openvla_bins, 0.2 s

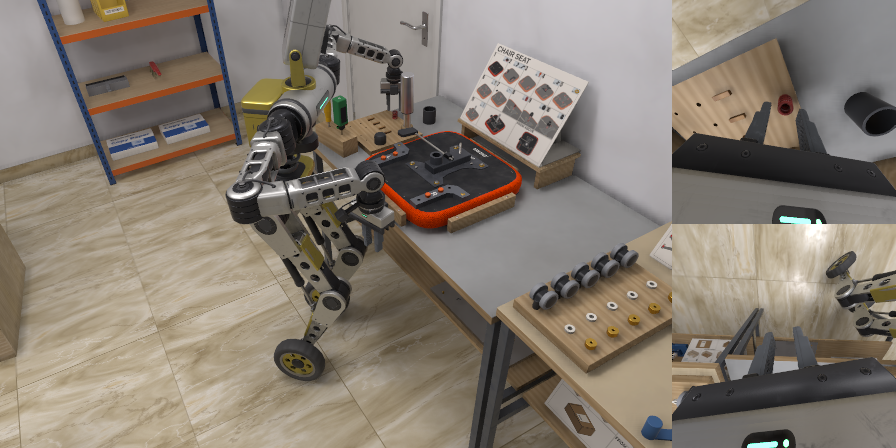R 96 50 1405, 8 77 63, -69 -41 60, 26. L 243 -485 2275, 7 78 62, 99 2 -14, 36. Base. Camera 1127, -7 -78 -62

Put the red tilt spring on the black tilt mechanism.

128 128 128 128 128 128 61 130 138 135 128 128 128 67 128 128 128
